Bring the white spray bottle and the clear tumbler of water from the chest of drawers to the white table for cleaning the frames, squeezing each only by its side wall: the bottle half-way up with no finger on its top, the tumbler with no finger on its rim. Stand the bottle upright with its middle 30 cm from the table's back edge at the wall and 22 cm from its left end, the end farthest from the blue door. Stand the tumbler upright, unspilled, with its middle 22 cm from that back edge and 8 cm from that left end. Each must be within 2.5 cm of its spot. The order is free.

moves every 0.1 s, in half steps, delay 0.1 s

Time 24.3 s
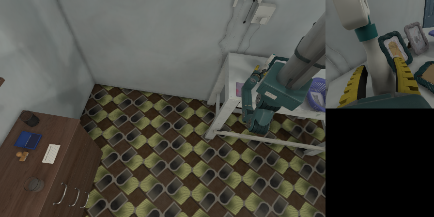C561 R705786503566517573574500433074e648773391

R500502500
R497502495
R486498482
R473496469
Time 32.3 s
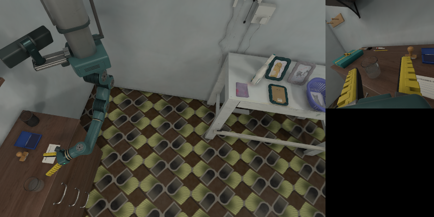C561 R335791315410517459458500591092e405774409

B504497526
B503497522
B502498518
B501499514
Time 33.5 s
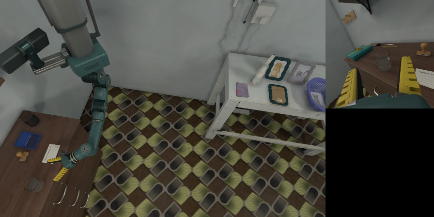C561 R344793307416517449448500586092e404774409

R464546481
R456550479
R450552475
R444544470
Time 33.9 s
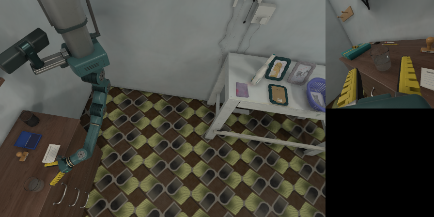C561 R335803302416517449448500586092e401776402

R439534464
R441522465
R446512468
R455508473
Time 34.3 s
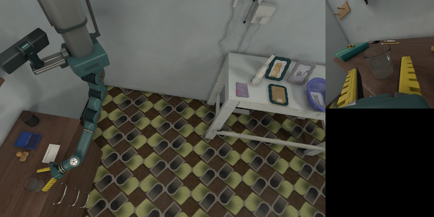C561 R322810295415516449448500586092e393776391

R463506476
R473504483
R480504489
hold
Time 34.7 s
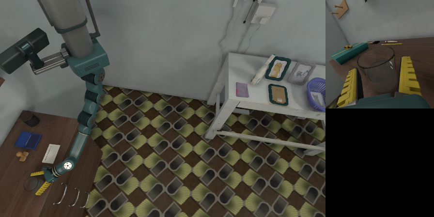C561 R315811290416517449448500586092e387773384

hold
hold
hold
hold
R500500500500500500460
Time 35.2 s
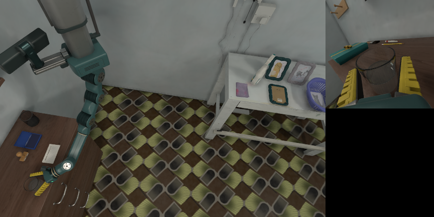C561 R314811290416517449448500585092e386772383

R500500500500500500460
R498500500500500500460
R500500500500500500460
R500500500502500500460
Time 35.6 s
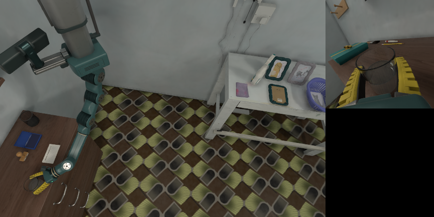C561 R314811290416517449448500585074e386772383

R500500500500500500490
R500492500500500500490
R502478500500500500490
R500460498
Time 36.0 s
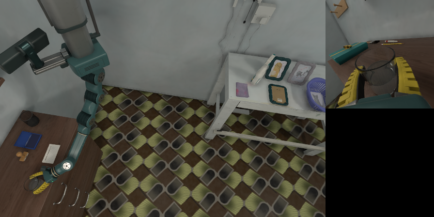C561 R314811290416517449448500585073e386772383

R500448498
R508438502
R520432511
R534436521
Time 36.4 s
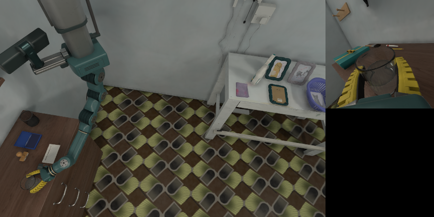C561 R315799291416517449448500585073e389771386

R546448530
R552462531
R549472528
R538478522
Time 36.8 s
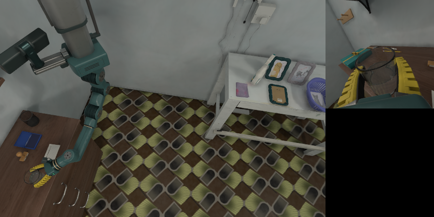C561 R326789297416518449448500585073e396771395

R527482517
R516488510
hold
hold
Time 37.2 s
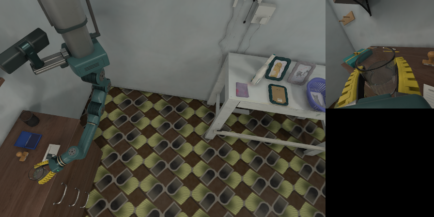C561 R331786301416517449448500585073e399771400

hold
hold
hold
B500500497
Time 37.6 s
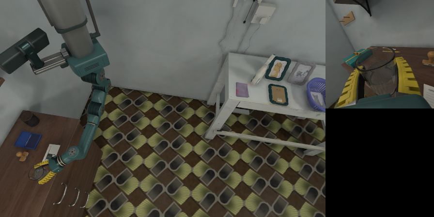C561 R331786301416517449448500586073e399771400

B500501492
B499501488
B498501484
B499501480
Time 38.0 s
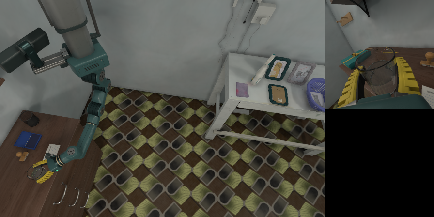C561 R328786303414517451451500587073e399771400

B498502476
B497502473
B496503469
B496504465
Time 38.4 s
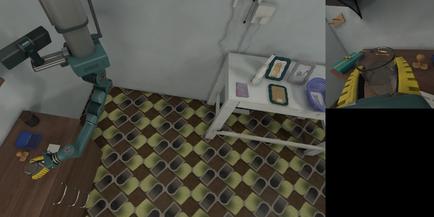C561 R320786309411517458457500590073e399771401

B494505461
B492505458
B491506455
B489507451
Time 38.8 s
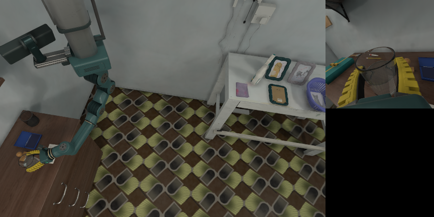C561 R310786320406517469469500595073e399771401

B487507448
B484508445
B481508441
B478509438
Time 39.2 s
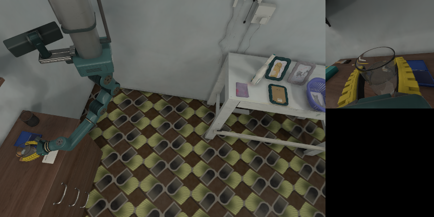C561 R301786337403517485485500599073e402771402

B475509436
B471508434
B468508431
B464507428
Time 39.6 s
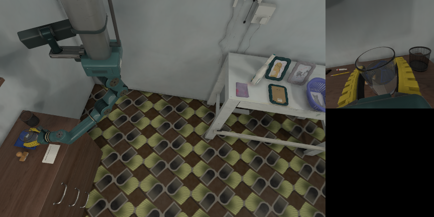C561 R299786360402517505505500600073e410771404

B460505426
B456503425
B453501423
B450498421
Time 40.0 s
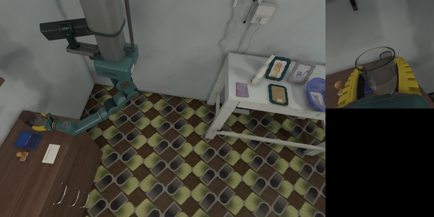C561 R306786388405517527527500596073e424771406

B447494419
B445491418
B443487417
B442482416
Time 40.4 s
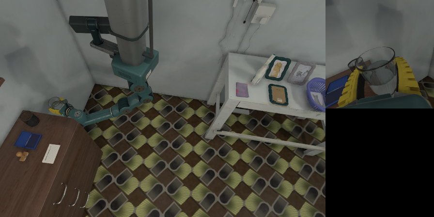C561 R327786421415517550551500586073e445771407

B442478415
B442474414
B442470414
B444465414
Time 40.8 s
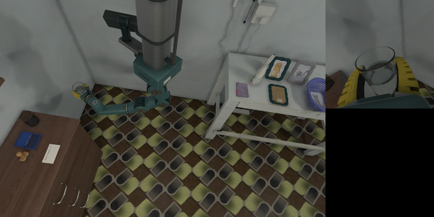C561 R362786454431517570571500570073e471771409

B446461414
B449458414
B453455414
B456453415
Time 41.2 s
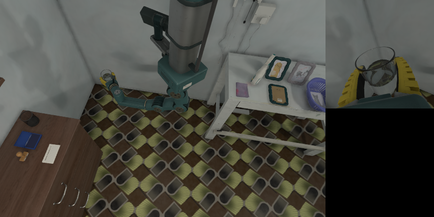C561 R408786484452517586587500549073e501771411

B460451416
B465450416
B469450417
B474450419
